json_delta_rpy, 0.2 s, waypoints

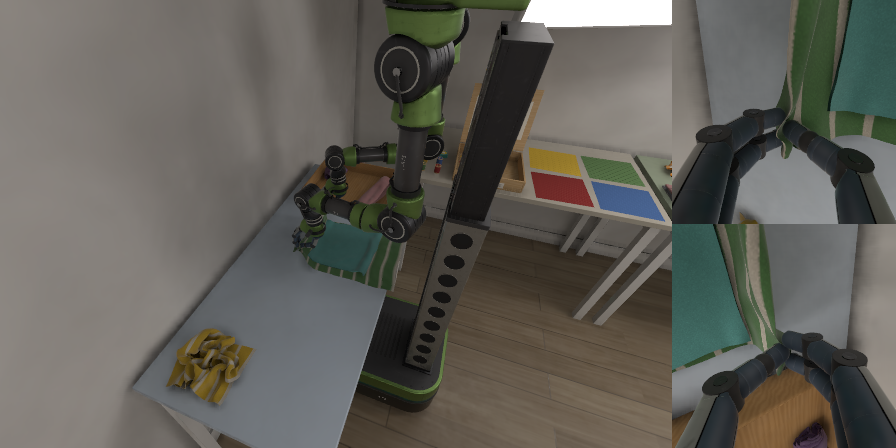R 420 -94 922, 49 0 -87, 87 0 49, 0, tips 0 -4 146, 12 7 147, -12 8 147. L 422 134 895, 49 0 -87, -87 0 -49, 0, tips 0 7 144, 12 -7 146, -12 -5 147. Base. Camera -18 900 1760, 27 -70 -66, -93 -36 0

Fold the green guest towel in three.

{"right": {"position": {"x": -41.0, "y": 0.2, "z": 14.6}, "rotation": {"roll": 0.5, "pitch": -5.8, "yaw": 0.0}, "thumb": {"thumb_x": 0.0, "thumb_y": 17.9, "thumb_z": -9.5}, "index": {"index_x": 0.0, "index_y": -14.7, "index_z": -7.1}, "middle": {"middle_x": 0.0, "middle_y": -15.1, "middle_z": -6.9}}, "left": {"position": {"x": -38.2, "y": -0.2, "z": 15.3}, "rotation": {"roll": 0.0, "pitch": -6.0, "yaw": 0.0}, "thumb": {"thumb_x": 0.0, "thumb_y": -14.3, "thumb_z": -6.8}, "index": {"index_x": 0.0, "index_y": 10.3, "index_z": -4.4}, "middle": {"middle_x": 0.0, "middle_y": 13.1, "middle_z": -6.0}}, "base": {"forward": -0.3, "left": -0.1, "turn_left": 0.0}}
